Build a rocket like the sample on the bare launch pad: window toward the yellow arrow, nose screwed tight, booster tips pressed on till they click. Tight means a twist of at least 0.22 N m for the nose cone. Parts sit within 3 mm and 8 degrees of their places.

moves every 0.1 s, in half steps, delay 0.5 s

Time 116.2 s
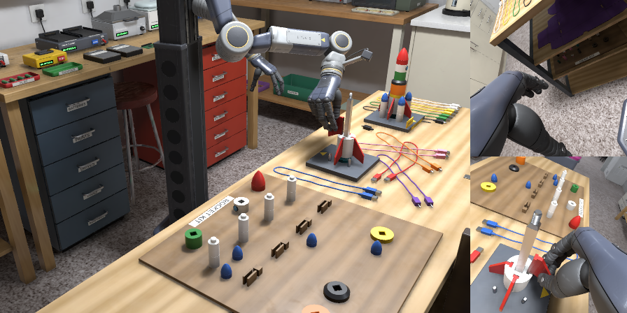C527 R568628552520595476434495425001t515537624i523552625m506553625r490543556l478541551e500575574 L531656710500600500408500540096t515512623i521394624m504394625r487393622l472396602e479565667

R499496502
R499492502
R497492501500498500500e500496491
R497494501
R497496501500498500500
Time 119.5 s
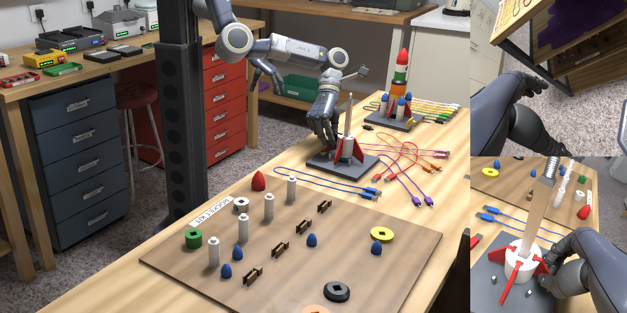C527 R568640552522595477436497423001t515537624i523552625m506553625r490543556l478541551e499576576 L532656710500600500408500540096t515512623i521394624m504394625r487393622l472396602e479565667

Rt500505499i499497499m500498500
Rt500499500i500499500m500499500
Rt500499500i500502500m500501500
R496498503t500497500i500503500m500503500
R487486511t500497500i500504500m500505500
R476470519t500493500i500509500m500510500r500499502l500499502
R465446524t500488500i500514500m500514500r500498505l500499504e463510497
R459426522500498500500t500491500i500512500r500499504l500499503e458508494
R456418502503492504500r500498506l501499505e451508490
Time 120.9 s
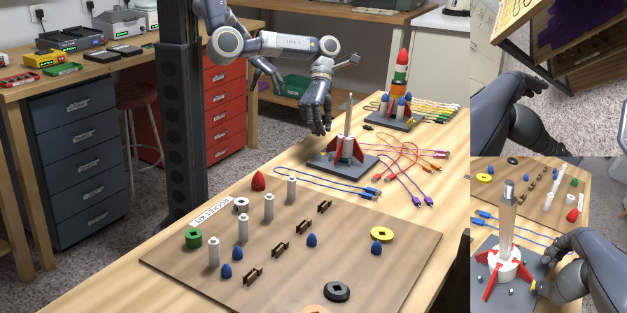C527 R561630556522595478436497423029t515524625i523567625m506568626r490542560l478540554e491578576 L531656710500600500408500540096t515512623i521394624m504394625r487393622l472396602e479565667

R455444422507478513500e457474462
R455444422507478513500e459470461
R454444424507476513500e459466461
R454446424505476512500e459464461
R456446428504476513500e464460461
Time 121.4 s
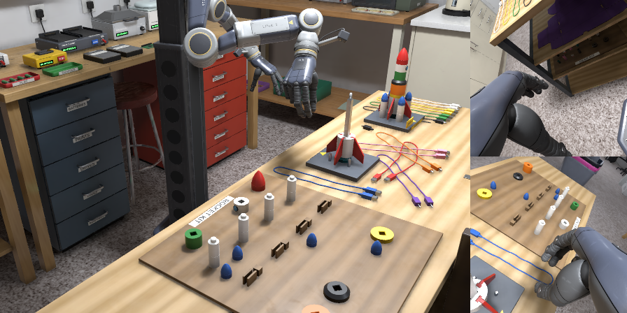C527 R548612543518598488451498413032t515523625i523570626m506570626r490540565l479539559e476577570 L532657710500600500408500540096t515512623i521394624m504394625r487393622l472396602e479566667

R459448431502478513500e468460465
R467460447503484508500e475468474
R477472466502488505500
R490484486
hold
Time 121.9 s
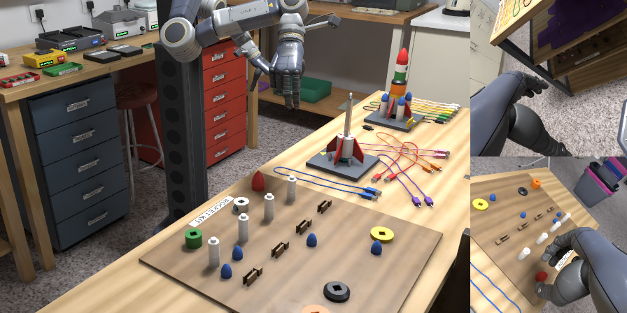C527 R535597522508600497472500404032t515523625i523570626m506570626r490540566l479539559e464569559 L531656710500600500408500540096t515512623i521394624m504394625r487393622l472396602e479565667

R499498502
hold
hold
B500498500
B500490500
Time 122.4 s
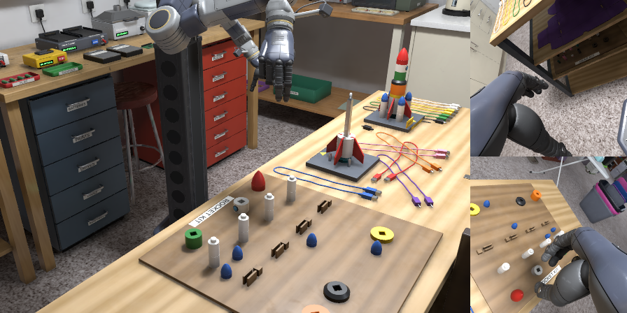C527 R528588509500600500486500401032t515523625i523570626m506570626r490540566l479539559e459561553 L531656709500600500408500540096t515512623i521394624m504394625r487393622l472396602e479566667

B501480500
B502469500
B503460500
B503452500
B503447499
B503444499
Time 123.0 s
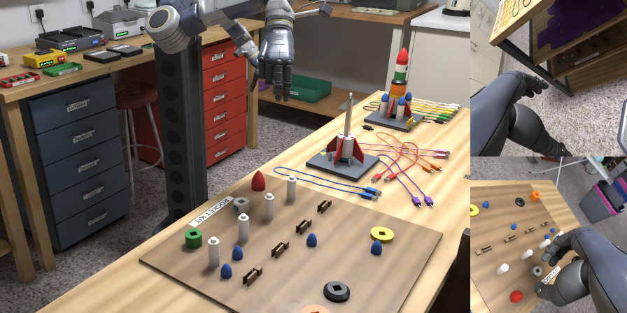C527 R527588508500600500486500401032t515523625i523570626m506570626r490540566l479539559e458561552 L531657709500600500408500540096t515512623i521394624m504394625r487393622l472396602e479566665

B503443500
B503444500
B503448499
B503453499
B503459500
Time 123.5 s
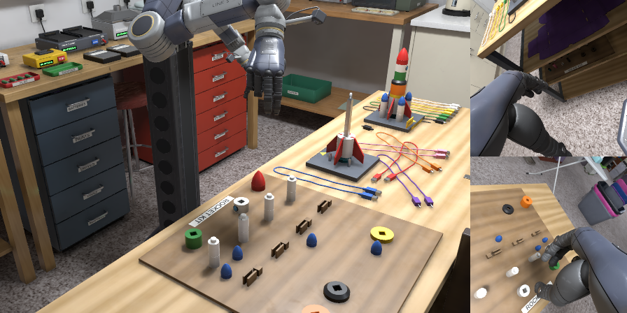C527 R519588486500600500485500401032t515523625i523570626m506570626r490540566l479539559e450561531 L523656687500600500408500540096t515512623i521394624m504394625r487393622l472396602e471566644

B502468500
B501478500
B500489500
hold
hold
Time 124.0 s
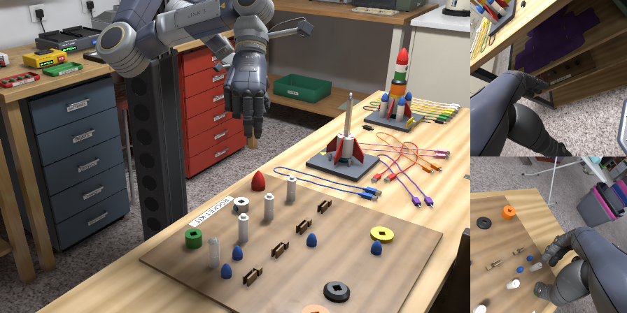C527 R508588458501600500485500401032t515523625i523570626m506570626r490540566l479539559e440561503 L513656659500600501408500540096t515512623i521394624m504394625r487393622l472396602e461566617

hold
hold
hold
hold
hold
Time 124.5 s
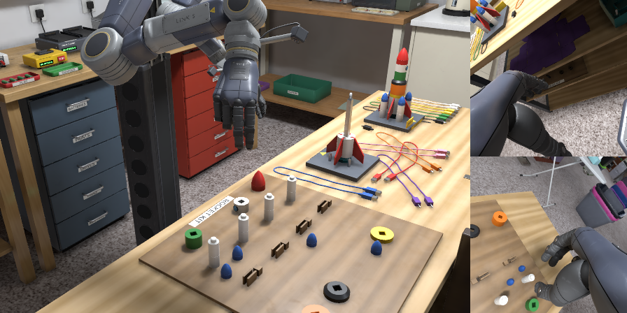C527 R505588449501600500485500401032t515523625i523570626m506570626r490540566l479539559e436561493 L509656649500600500408500540096t515512623i521394624m504394625r487393622l472396602e457566607

hold
hold
R498502504 L499504502
R497512501e500514500 L499514502e500512500
R497526501e501528498 L499526502e498528499
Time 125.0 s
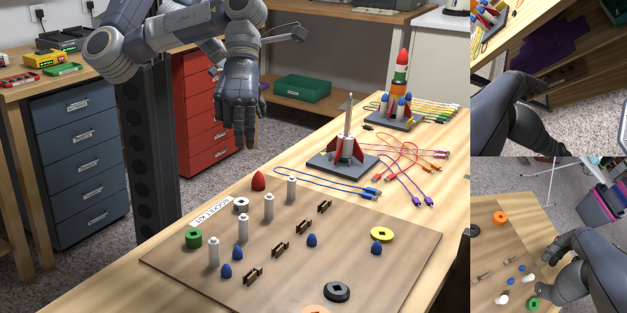C527 R505588449501600500485500401032t515523625i523570626m506570626r490540566l479539559e436561494 L510656650500600500408500540096t515512623i521394624m504394625r487393622l472396602e457565607

R499538502e501540498 L499538502e498540499
R501546503e501546503 L499548502e502544501
R500552504e500546504 L499554502e503546504
R500546504e499544502 L499548502e502544501
R498540504e500542500 L501542503e500542500
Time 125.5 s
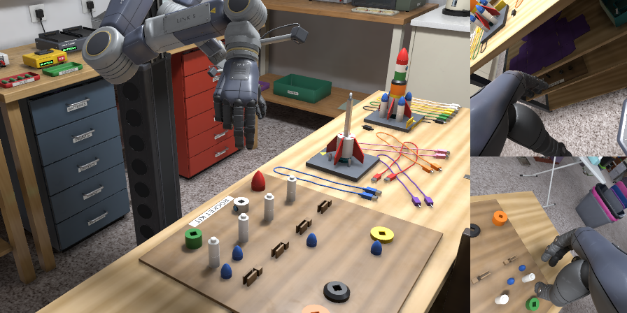C527 R505589449501600500485500401032t515523625i523570626m506570626r490540566l479539559e436563494 L510658650500600500408500540096t515512623i521394624m504394625r487393622l472396602e457567607

R499536502e500542500 L499540502e500540500
R499538502e500540500 L499540502e500540500
R498538504e500540500 L499540502e500540500
R498538504e500540500 L501540503e500540500
R500538504e500540500 L501540503e500540500
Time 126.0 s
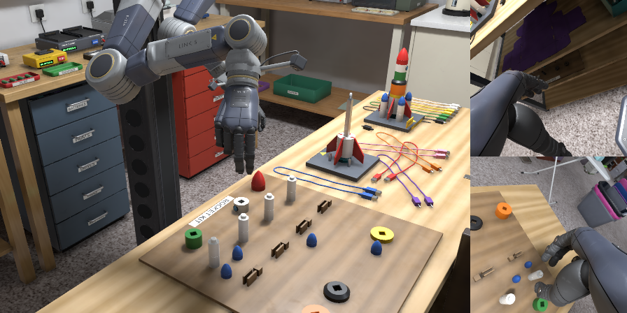C527 R505602449501600500485500401032t515523625i523570626m506570626r490540566l479539559e436574494 L510671650500600500408500540096t515512623i521394624m504394625r487393622l472396602e458578608

R501538503e500540500 L499540502e500540500
R499536502e500540500 L499540502e500540500
R499536502e500540500 L499538502e500540500
R498530504e502538496 L499532502e499538497
R498520504e501530494 L499522502e496530495
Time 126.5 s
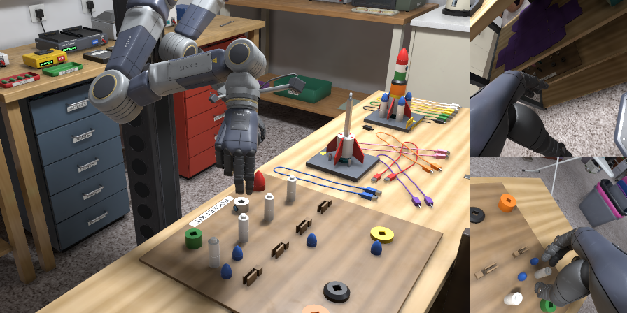C527 R505613449501600500485500401032t515523625i523570626m506570626r490540566l479539559e436586495 L510682650500600500408500540096t515512623i521394624m504394625r487393622l472396602e458589608

Le497514496
hold
hold
hold
hold
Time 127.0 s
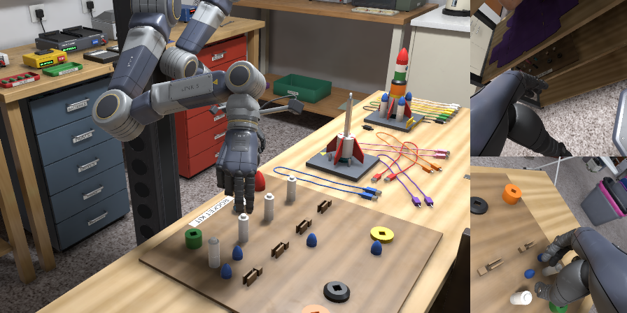C527 R505624449501600500485500401032t515523625i523570626m506570626r490540566l479539559e436596494 L510692650500600500408500540096t515512623i521394624m504394625r487393622l472396602e457600607

R492508489
R483518476
R471528460
R463536449
R464544448e479502510
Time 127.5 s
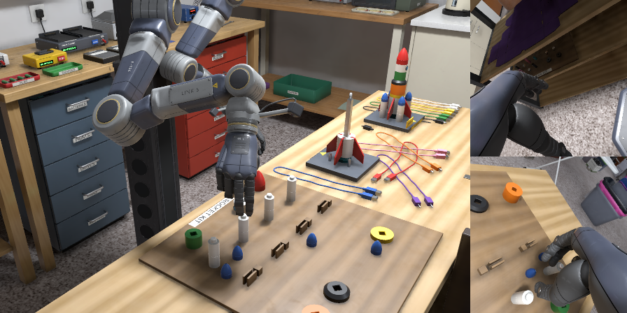C527 R505625449501600500485500401032t515523625i523570626m506570626r490540566l479539559e436598494 L510693650500600500408500540096t515512623i521394624m504394625r487393622l472396602e457602607

R470546453499502502500e486500506
R481540467e495502506
R493530483
R498516495
hold
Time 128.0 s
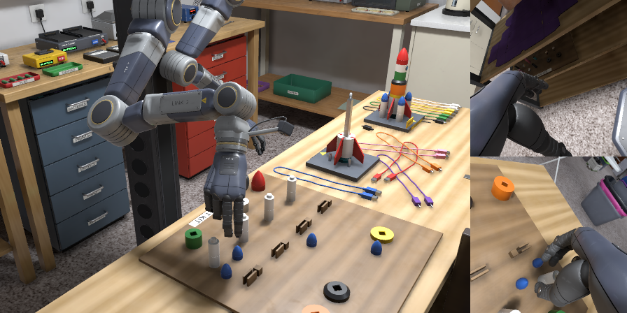C527 R499632439500600500485500401032t515523625i523570626m506570626r490540566l479539559e433599496 L510693650500600500408500540096t515512623i521394624m504394625r487393622l472396602e457602607

hold
hold
hold
R497506494
R496518487
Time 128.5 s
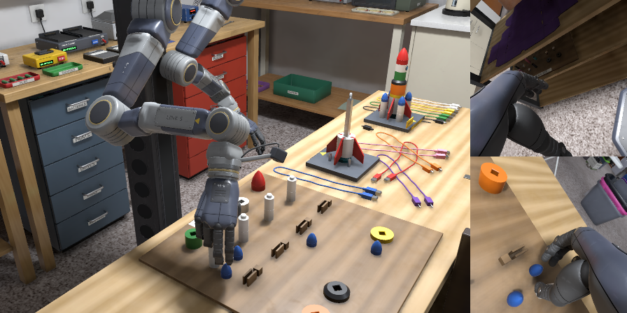C527 R495640432499600500485500401032t515523625i523570626m506570626r490540566l479539559e431600497 L510693650500600500408500540096t515512623i521394624m504394625r487393622l472396602e457602607

R495530488
R496536495
R498530499
R499520502
R499510502
hold
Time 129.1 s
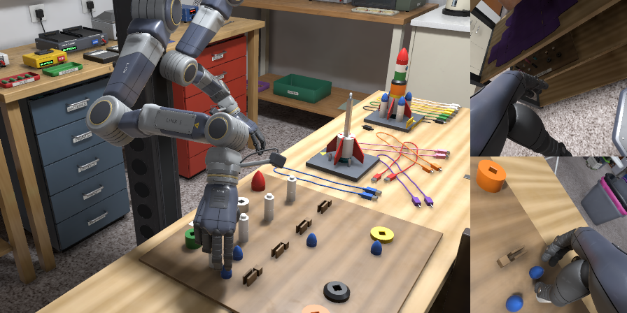C527 R495644430500600500485500401032t515523625i523570626m506570626r490540566l479539559e432600498 L510693650500600500408500540096t515512623i521394624m504394625r487393622l472396602e457602607

Ri501501500
Rt500501500 L499500502
hold
hold
Rt500510500i500491500m500491500
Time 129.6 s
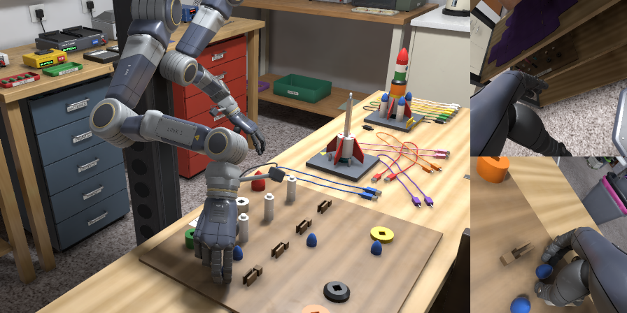C527 R494650430500600500485500401032t515523625i523570625m506570626r490540566l479539559e432602499 L510693650500600500408500540096t515512623i521394624m504394625r487393622l472396602e457602607

R499498502500498500500t500514500i500487500m500488500
Rt500508500i500493500m500494500
Rt501507498i499497499m500497498r500500499
Rt501511496i498496498m499496497r500500497l500500497
R501496503t501514495i498494497m499494497l501500497
R501476503r500500497e496492491
R501450498t501510497i499493498r500500497l501501498e494482481
R501426480t500507498i500494499m500496499l501500498e501468469
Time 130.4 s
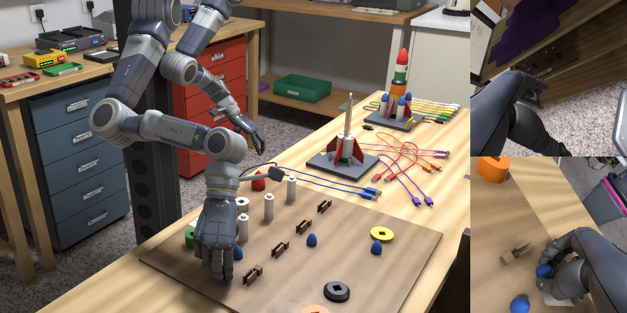C527 R494649430500600500485500401016t515530625i524562626m507562626r490540566l479539559e432602499 L510693650500600500408500540096t515512623i521394624m504394625r487393622l472396602e457602607

R504412466r500500497l500500498e508458459
R494416481500502500500r500500497l500500498e500464470
R483432511l500500498e485482490
R471462551e467508519
R468490578t501510497r500501498l500501498e463528541
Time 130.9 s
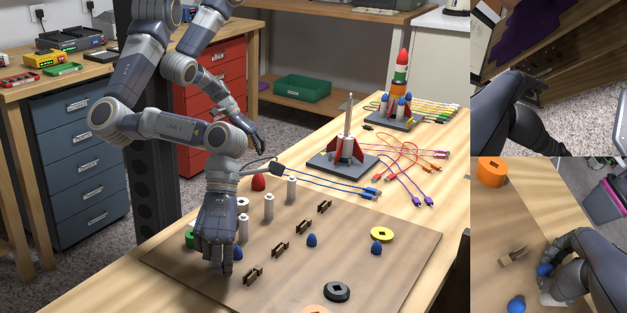C527 R495645429500600500485500401014t515533624i523563625m506561625r490540562l479540556e431600497 L510693650500600500408500540096t515512623i521394624m504394625r487393622l472396602e457602607

R477518565t501511497i499494498m500495498e473530543
R490534533t501512497i499493498e487524529
R497528510t500510497i499494498r499501499l500501499
R499510502t500508498i499495499m500497499
Rr499502499
